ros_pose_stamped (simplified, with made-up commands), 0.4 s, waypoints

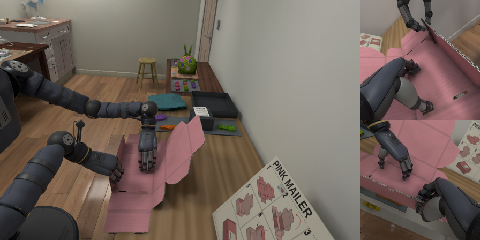R 495 -57 843, 6 28 -96, 100 -1 6, 5, tips 15 43 119, 21 61 123, 4 63 123, -13 67 121, -28 69 109. L 602 74 797, 2 -2 -100, 0 100 -2, 85, tips 15 4 124, 21 -97 125, 4 -97 125, -12 -98 122, -28 -97 106. Base. Camera 670 -665 1428, 8 86 -50, 100 -4 8
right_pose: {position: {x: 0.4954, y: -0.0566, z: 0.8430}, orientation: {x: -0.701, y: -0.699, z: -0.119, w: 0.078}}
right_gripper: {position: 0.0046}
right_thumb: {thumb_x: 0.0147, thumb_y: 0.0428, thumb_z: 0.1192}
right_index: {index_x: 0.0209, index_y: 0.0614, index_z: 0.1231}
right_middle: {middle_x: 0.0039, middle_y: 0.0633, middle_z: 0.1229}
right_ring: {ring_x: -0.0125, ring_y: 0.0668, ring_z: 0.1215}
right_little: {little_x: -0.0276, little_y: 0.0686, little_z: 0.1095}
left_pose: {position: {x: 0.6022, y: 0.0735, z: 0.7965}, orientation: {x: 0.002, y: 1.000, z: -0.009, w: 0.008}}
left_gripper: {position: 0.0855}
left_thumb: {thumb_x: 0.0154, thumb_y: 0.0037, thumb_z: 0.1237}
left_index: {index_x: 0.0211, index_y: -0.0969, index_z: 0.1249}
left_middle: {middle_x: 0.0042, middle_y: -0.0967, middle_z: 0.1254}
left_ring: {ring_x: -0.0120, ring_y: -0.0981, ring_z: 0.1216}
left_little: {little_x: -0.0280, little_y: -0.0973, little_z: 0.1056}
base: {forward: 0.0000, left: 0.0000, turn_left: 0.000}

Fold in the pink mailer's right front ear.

right_pose: {position: {x: 0.4919, y: -0.0480, z: 0.8360}, orientation: {x: -0.700, y: -0.700, z: -0.118, w: 0.081}}
right_gripper: {position: 0.0000}
right_thumb: {thumb_x: 0.0172, thumb_y: 0.0561, thumb_z: 0.1143}
right_index: {index_x: 0.0199, index_y: 0.0474, index_z: 0.1186}
right_middle: {middle_x: 0.0039, middle_y: 0.0574, middle_z: 0.1220}
right_ring: {ring_x: -0.0125, ring_y: 0.0599, ring_z: 0.1215}
right_little: {little_x: -0.0276, little_y: 0.0619, little_z: 0.1095}
left_pose: {position: {x: 0.6004, y: 0.0756, z: 0.7824}, orientation: {x: 0.003, y: 1.000, z: 0.012, w: -0.002}}
left_gripper: {position: 0.0852}
left_thumb: {thumb_x: 0.0154, thumb_y: 0.0030, thumb_z: 0.1242}
left_index: {index_x: 0.0215, index_y: -0.0971, index_z: 0.1255}
left_middle: {middle_x: 0.0051, middle_y: -0.0982, middle_z: 0.1273}
left_ring: {ring_x: -0.0121, ring_y: -0.0979, ring_z: 0.1217}
left_little: {little_x: -0.0279, little_y: -0.0979, little_z: 0.1066}
